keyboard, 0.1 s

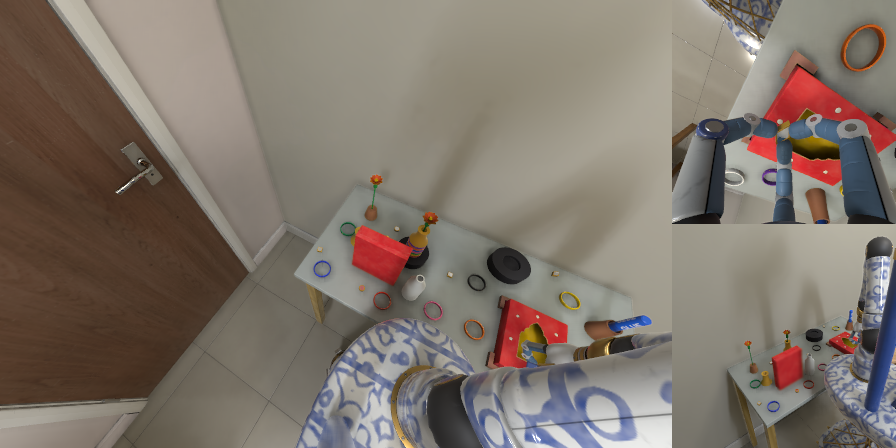R 486 694 39, -1 100 0, 46 0 89, 15, tips 0 -17 132, 12 7 132, -13 8 132. Base. Camera 767, 0 83 55, 100 0 0

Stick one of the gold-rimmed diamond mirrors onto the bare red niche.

> d1 f5 s1 x15
